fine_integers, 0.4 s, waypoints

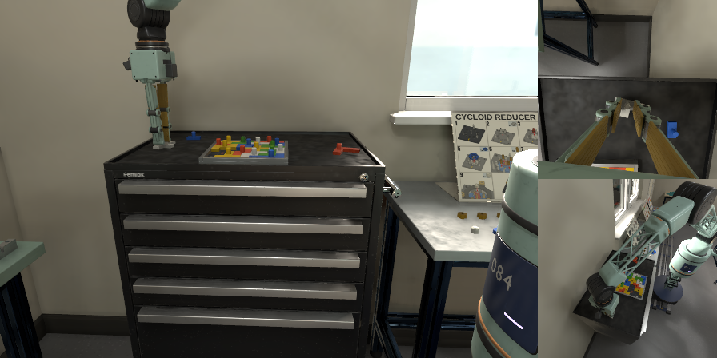R 829 -586 37, 0 0 -100, -12 -99 0, 30. Base. Camera 454 425 232, 5 -95 -31, -100 -5 0
82922,-58628,3653,31331,-1826,-7,2966,0,0,0

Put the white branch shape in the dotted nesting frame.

82945,-58644,3648,31346,-1690,-27,0,5,-2,0
